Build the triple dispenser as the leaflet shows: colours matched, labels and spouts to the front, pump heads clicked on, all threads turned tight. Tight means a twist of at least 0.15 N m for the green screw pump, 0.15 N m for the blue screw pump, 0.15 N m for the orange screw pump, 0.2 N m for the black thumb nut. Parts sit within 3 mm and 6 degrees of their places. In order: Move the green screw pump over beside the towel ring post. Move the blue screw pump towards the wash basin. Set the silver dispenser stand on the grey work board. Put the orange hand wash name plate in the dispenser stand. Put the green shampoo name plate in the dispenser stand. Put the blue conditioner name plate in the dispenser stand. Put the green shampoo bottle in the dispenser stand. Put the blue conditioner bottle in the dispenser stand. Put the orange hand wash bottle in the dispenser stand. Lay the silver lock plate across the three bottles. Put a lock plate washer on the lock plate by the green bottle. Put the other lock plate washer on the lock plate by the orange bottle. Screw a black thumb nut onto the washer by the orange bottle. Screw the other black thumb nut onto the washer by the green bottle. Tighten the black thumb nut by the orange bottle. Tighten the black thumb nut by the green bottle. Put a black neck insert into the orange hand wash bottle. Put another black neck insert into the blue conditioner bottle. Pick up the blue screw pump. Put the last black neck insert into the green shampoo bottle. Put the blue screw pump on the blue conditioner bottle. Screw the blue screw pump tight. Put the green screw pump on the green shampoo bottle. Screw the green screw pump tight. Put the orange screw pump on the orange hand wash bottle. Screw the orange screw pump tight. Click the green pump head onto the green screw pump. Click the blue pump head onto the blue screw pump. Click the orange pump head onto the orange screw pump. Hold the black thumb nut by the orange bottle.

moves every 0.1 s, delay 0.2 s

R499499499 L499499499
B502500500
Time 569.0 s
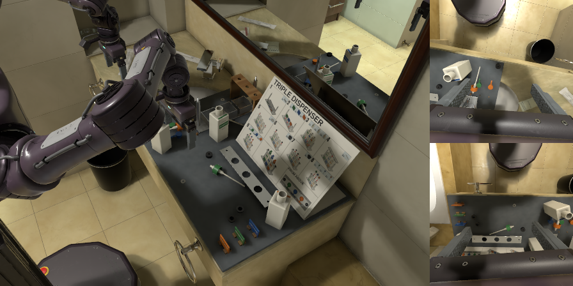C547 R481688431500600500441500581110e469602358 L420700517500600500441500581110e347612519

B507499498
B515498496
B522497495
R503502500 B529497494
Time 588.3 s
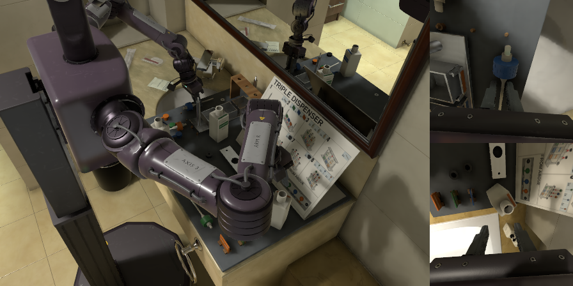C547 R551716403530595495583476551046e517636337 L490766550526597495450517585016e413652556

L494476492505537493529
L495480490506544491500
L497484490507545489500
L498487490509544488500
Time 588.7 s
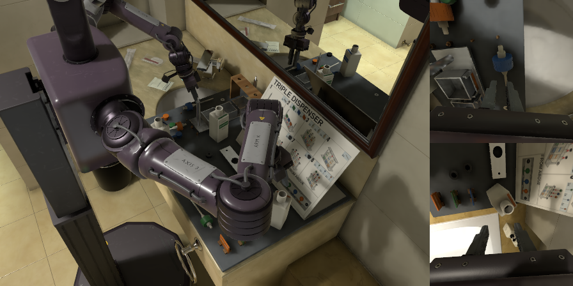C547 R551716403530595495583476551046e517636336 L488756549530595491481515597016e404647557

L498489490510544486500
L498490490510544485500e488503498
L499490491511542484500
L498492490512541482500
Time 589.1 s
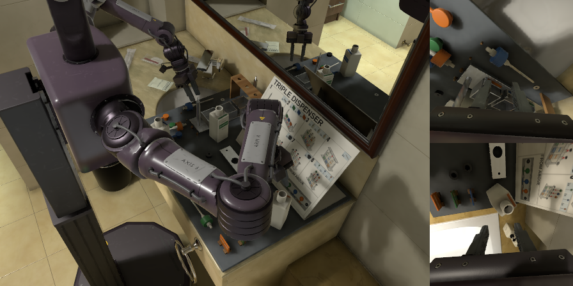C547 R551716403530595495583476551046e517636337 L487751545537591480549500587043e397645556

L498492490513541481500
L499493490514541480500
L499493490514540479500
L498494490515538478500
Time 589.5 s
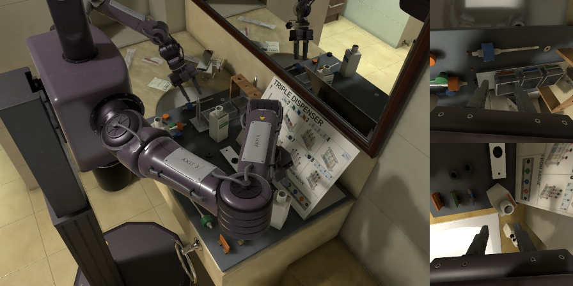C547 R551716403530595495583476551046e517635337 L486747540544584469587469539045e392646556

L498494491516537476500e492505498
L498495490517537475500e493506498
L498495490517536474500
L499495491518534473500
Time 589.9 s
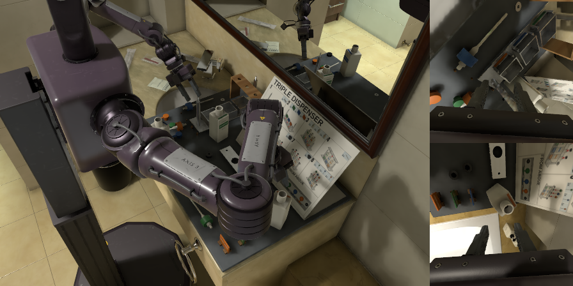C547 R551716403530595495583476551046e517635337 L486744536550576459575438477045e388647555

L498497491518533473500
L498497490519532472500
L498496490520531470500
L498496490520529469500e498508499
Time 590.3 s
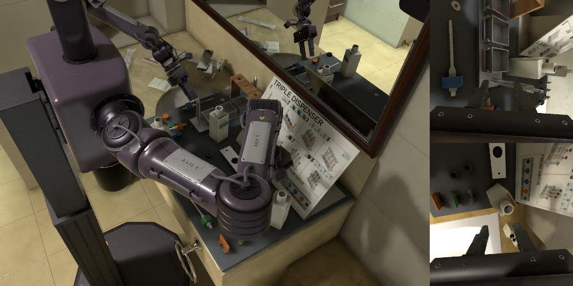C547 R551716403530595495583476551046e517636337 L486743532555567450522431431045e386648555

L498497491520528468500
L497498491520526468500
L498498491520523470500
L498498493515517477500
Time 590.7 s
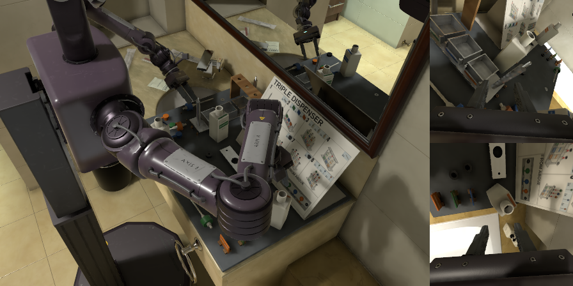C547 R551716403530595495583476551046e517636337 L485742528560556443459460418045e385650554

L499498496510510485500
L499499498505505493500
hold
hold
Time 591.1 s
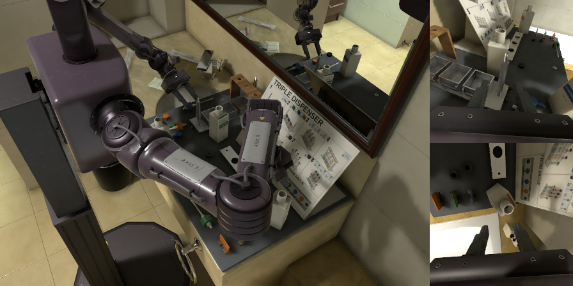C547 R551716403530595495583476551046e517636337 L485741526563547438430498428045e385651554

L506504493
L512508486
L516512482
L517513481
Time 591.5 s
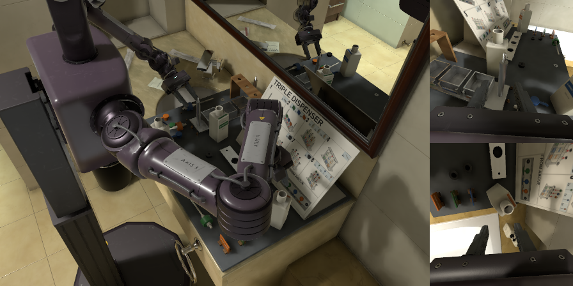C547 R551716403530595495583476551046e517636337 L486742525562547438429500429045e387652555

L515511484499500500500
L511508488
L505504493
hold
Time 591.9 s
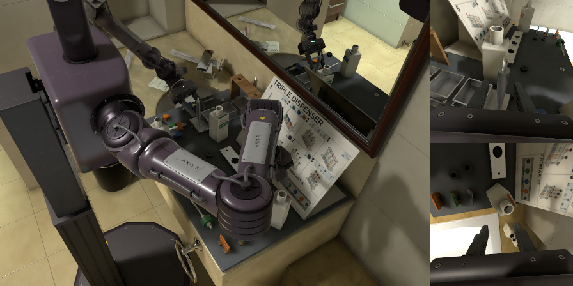C547 R551716403530595495583476551046e517636337 L493747517562547437429499430045e396656555

hold
hold
hold
L499500500500500500460
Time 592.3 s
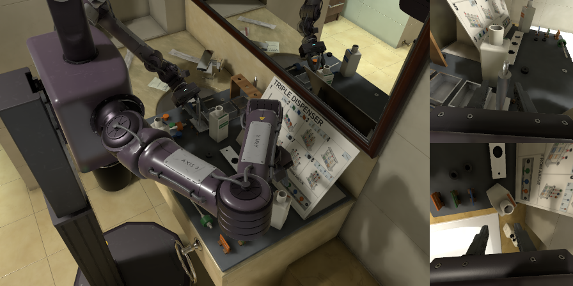C547 R551716403530595495583476551046e517636337 L495749515562547437429499429045e397657555

L499500500500500500460
L499499499500500500460
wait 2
L499500500500500500461
hold
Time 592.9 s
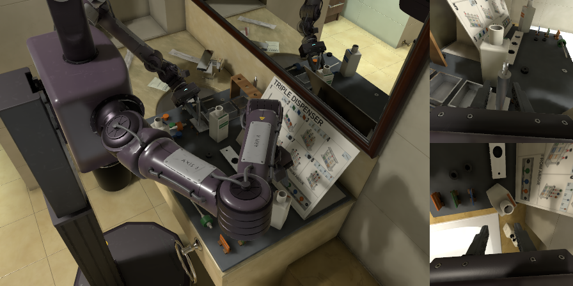C547 R551716403530595495583476551046e517636337 L495749515562547437429499429031e397657555

hold
L500498500
L500495500499500501500
L501492500499500502500
L502489501498500503500
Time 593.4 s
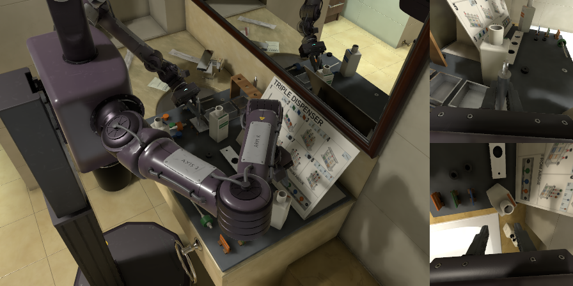C547 R551716403530595495583476551046e517636337 L495749515562547437429499430016e397657555

L502489501
hold
hold
L501494500
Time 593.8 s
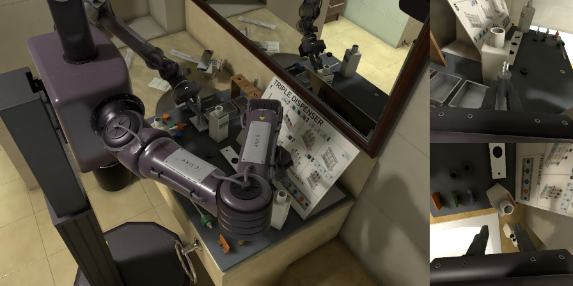C547 R551716403530595495583476551046e517636337 L495747516561548437429497430016e397656556

hold
L501493500498499501500
L501489501498499502500
L502484501497500504500
L503478501496500506500
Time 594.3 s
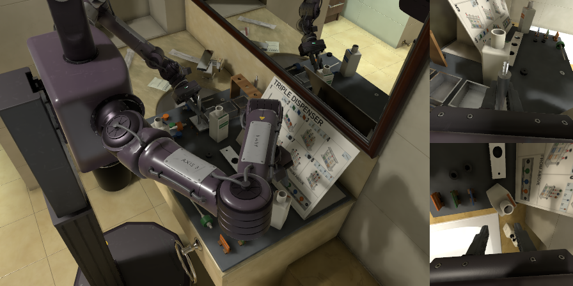C547 R551716403530595495583476551046e517636337 L495746516561548437429496429016e397656556

L502475500495500507500
L501474499494500507500
L499473498494500508500
L497472497494501509500
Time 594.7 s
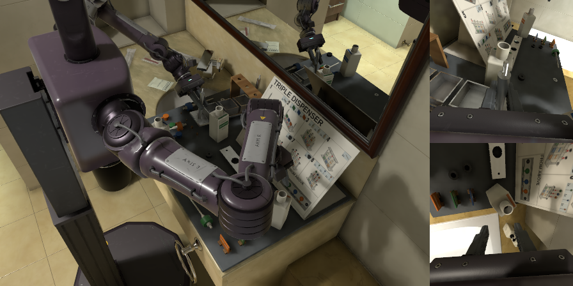C547 R552717404530595495583476551046e517636336 L497739517556550434430486430015e396653556

L497472496493501509500
L498469498493500509500
L499470499494500508500
L501474499494501508500
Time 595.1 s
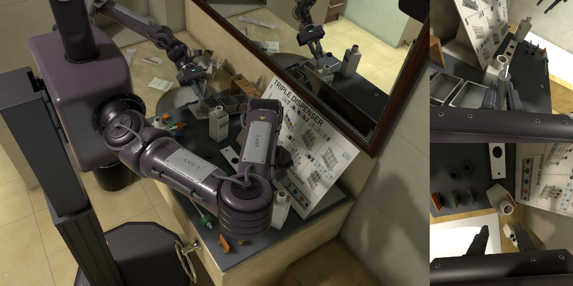C547 R551716404530595495583476551046e517636336 L498729518550552430433472431016e396649556

L501480499496501506500
L500485499497500504500
L499489499
hold
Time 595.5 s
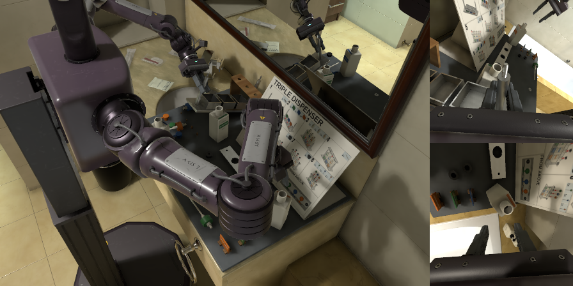C547 R552716404530595495583476551046e517636336 L499721518544552427436461433016e397646556

hold
hold
hold
L497492498498500502500
L498489498497500503500
